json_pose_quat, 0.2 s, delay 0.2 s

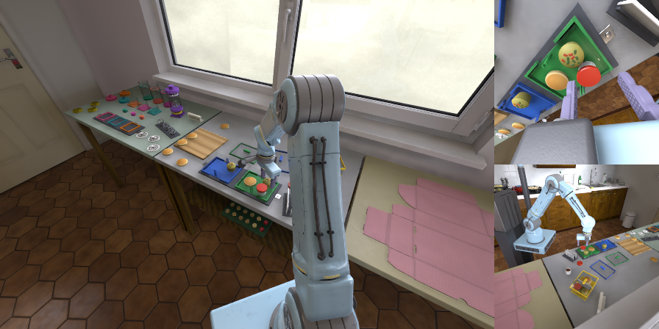R 543 -82 889, 0 0 -100, -98 -18 0, 56. Base. Head -18 42. Camera 19 159 1462, 71 -23 -67, -31 -95 0
{"arm": {"position": [0.543, -0.082, 0.889], "rotation": [0.002, -0.768, 0.640, -0.001], "gripper": 0.056}, "base": [0.000, 0.000, 0.000], "head": [-0.313, 0.732]}

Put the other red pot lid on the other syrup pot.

{"arm": {"position": [0.544, -0.169, 0.891], "rotation": [0.002, -0.817, 0.576, -0.001]}}
